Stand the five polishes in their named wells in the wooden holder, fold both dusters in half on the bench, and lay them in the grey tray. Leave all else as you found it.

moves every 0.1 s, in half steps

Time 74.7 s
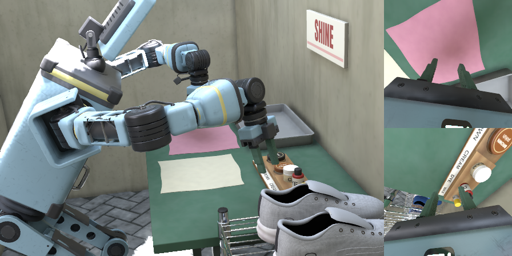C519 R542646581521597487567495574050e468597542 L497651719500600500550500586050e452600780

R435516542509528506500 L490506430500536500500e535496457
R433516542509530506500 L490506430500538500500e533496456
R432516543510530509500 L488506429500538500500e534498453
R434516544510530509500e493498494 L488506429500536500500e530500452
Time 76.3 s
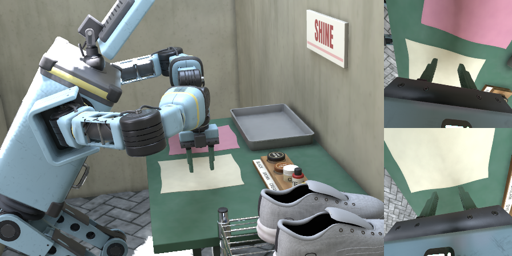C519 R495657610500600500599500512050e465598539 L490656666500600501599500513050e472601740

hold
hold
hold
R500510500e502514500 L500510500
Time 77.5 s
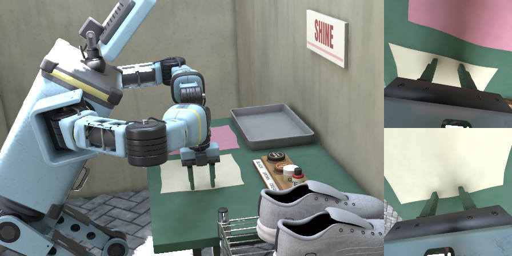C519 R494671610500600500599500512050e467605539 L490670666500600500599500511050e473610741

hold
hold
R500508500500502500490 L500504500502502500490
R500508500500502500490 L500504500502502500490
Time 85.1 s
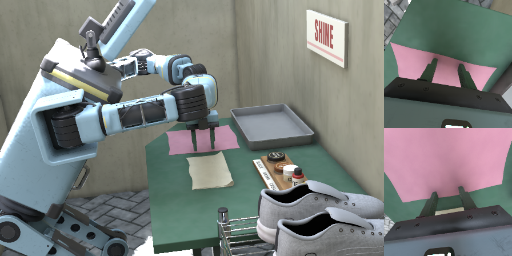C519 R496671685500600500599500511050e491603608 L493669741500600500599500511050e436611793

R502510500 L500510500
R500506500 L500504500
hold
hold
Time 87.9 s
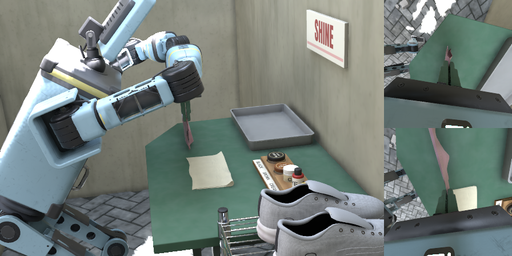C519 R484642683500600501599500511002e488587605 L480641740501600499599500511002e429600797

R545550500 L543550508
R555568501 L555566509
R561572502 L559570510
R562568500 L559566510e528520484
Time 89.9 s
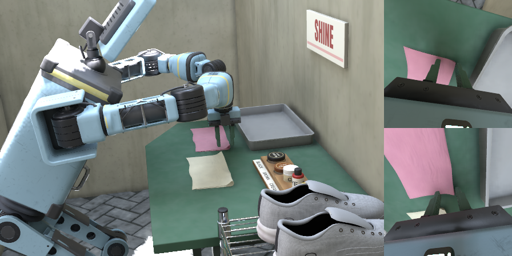C519 R515668686500600500599500511036e490605613 L511667744500600500599500511036e447610786

R500498500 L500498500
R500486500 L500486500
R501474496 L501472496
R501464478 L500464475
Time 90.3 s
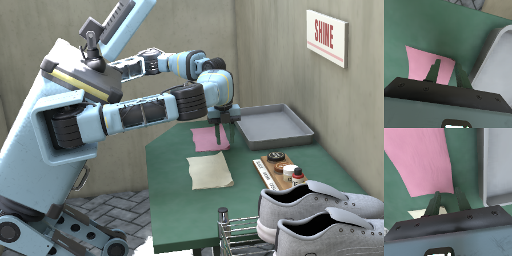C519 R515665686500600500599500511036e490603613 L511664743500600500599500511036e447609786

R498464454 L499464451
R499474428 L500476424e530484468
R499488409500498500500 L500488405e539484456
R501496402 L498496397
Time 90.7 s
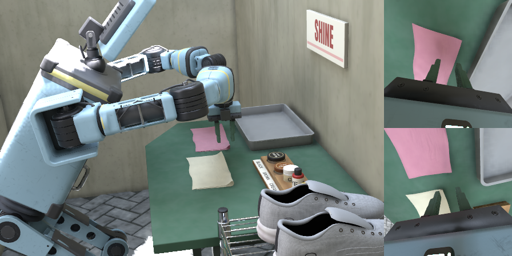C519 R515660672500600500599500511036e491600598 L511659729500600500599500511036e453606779

R499496401 L498496397
R498496403e487492408 L497496399500498500500
R499494401e478492411 L497494399
R499494401e475498414 L497494399
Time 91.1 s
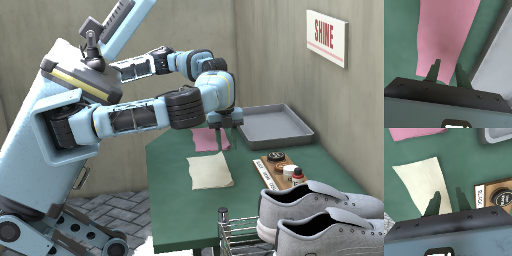C519 R516659650500600500599500512036e488598578 L511658706500600500599500512036e463605766

R499494401e470498417 L499494399
R501494402 L500494397
R499496401 L500494397e530492417
R498496403498498500500 L499496401e523490419
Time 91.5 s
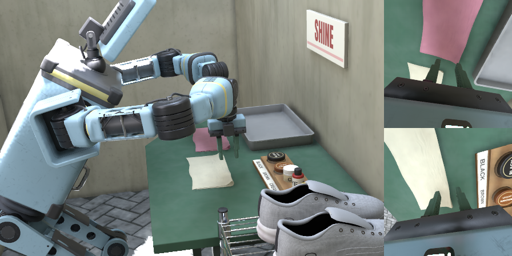C519 R516658629500600501599500512036e481599559 L511656684500600500599500512036e470604749

R498496411 L499496409500498500500
R501496434 L498496432
R501498459 L498498458
R500498484 L500498482
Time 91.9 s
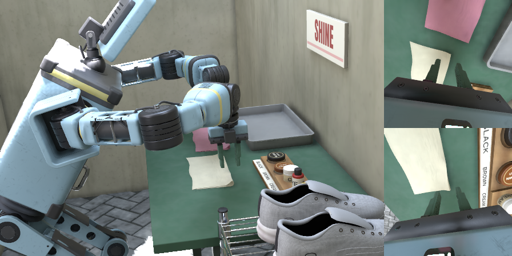C519 R516657614500600500599500513036e474599549 L511656669500600500599500513036e473603736

hold
R500500500
hold
hold
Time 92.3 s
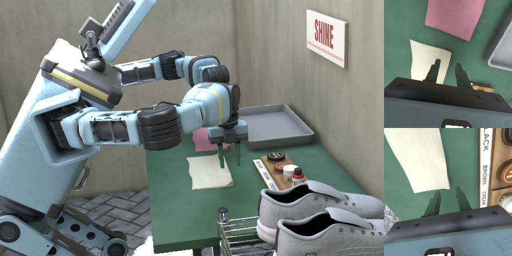C519 R516657614500600500599500513036e474599548 L511655668500600500599500513036e473603735

hold
R498510501 L500510500500502500500
R496522501500502500500 L500522500
R494540501500504500500 L500540500500504500500
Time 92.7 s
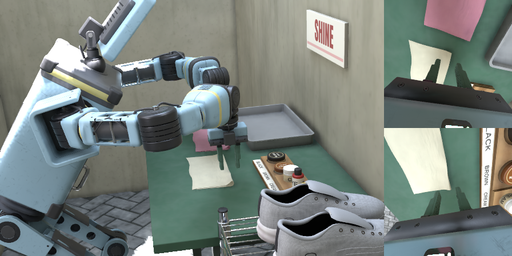C519 R516659614500600500599500512036e474600548 L511658668500600500599500512036e474605735

R492550500502506500500 L500550500500504500500
R494550501 L500550500500504500500
R498542501 L500542498e500516500
R500530502 L500532500
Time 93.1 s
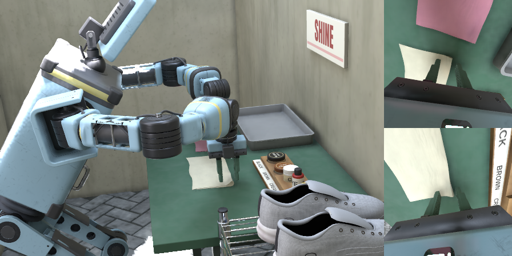C519 R514669614500600501600500509036e474605548 L511668668500600500600500509036e474610735

R500522500 L500520500
Re501496502 L500510500
hold
R500506500
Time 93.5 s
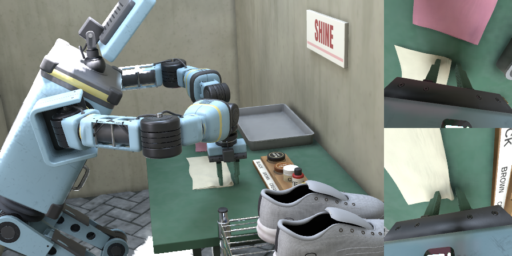C519 R514671614500600501600500509036e475605548 L511670668500600500600500509036e474611735

hold
R498506500500500500464 L500504500500500500464
R490506498 L492504500
R484506498500502500500 L484504500
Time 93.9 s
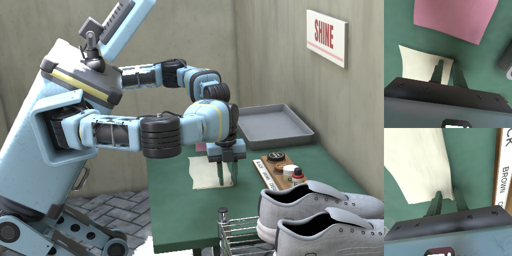C519 R513671614499600500600501510022e474605548 L511670668500600500600500509016e474611736

R490506498 L486504499
hold
hold
hold
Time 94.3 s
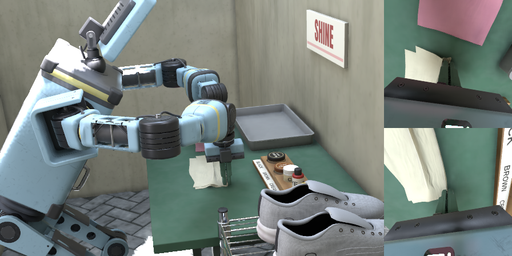C519 R513671614501600501600499509002e474605547 L509670668500600500600500509002e474611736

hold
hold
R492492498 L496488501
R488472497 L494468501
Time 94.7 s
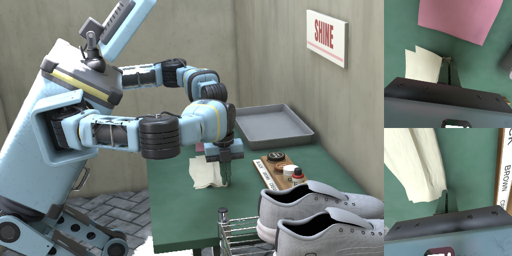C519 R512670614500600501600500509002e474605547 L509669668500600500600500509002e474610736

R488436497 L489436502
R486410497 L487410503e494446507
R486398497 L487398503
R487394495 L487394501
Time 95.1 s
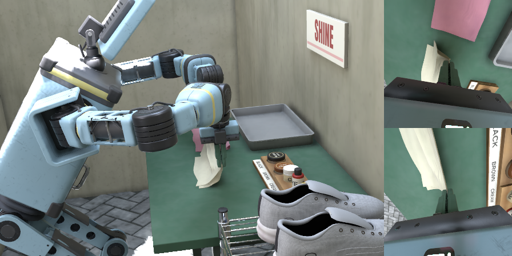C519 R509653614500600501600499509002e471597545 L507652668500600500600500509002e473601737

R485398494 L485400503
R487402495 L487402503
R489426495 L491424504e491458496
R493452496e495476505 L495452503e491466496
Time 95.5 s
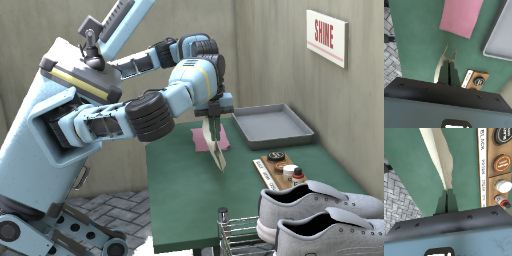C519 R507633613500600501600500509002e470591545 L504632668500600499600500509002e471591737

R499476496 L497478503e497486495
Le498494500
hold
R501502496
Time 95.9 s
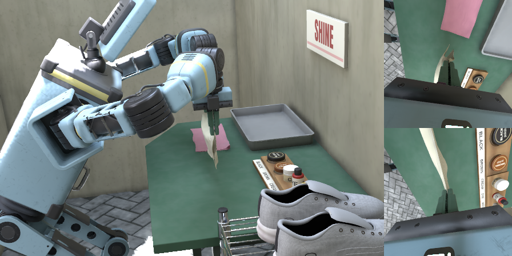C519 R506630613500600501600500509002e469589546 L503629668500600499600500509002e471589736

hold
hold
hold
hold
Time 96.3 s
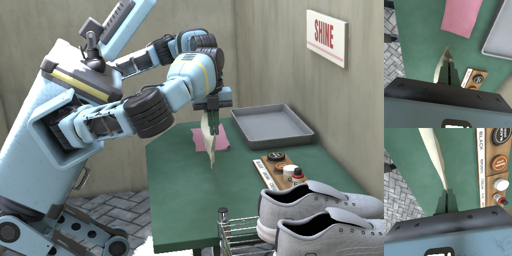C519 R506630613500600501600500509002e469589546 L503629668500600499600500509002e471589736

B501501500
B503505500
B507512500
L503502507 B511519500
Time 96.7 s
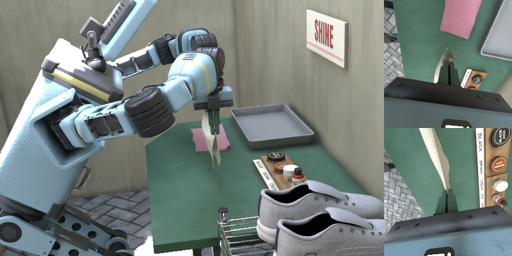C519 R507630615500600501600500509002e470589548 L504629669500600500600500509002e472589739

B514524501
B517529501
B519532501
B520534501
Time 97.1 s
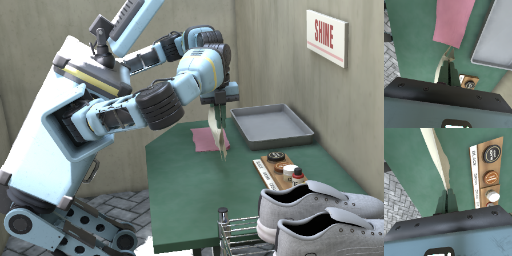C519 R512630626500600501600500509002e476589561 L509629681500600499600500509002e477589752

B521534501
B520533500
B518530500
B516527501
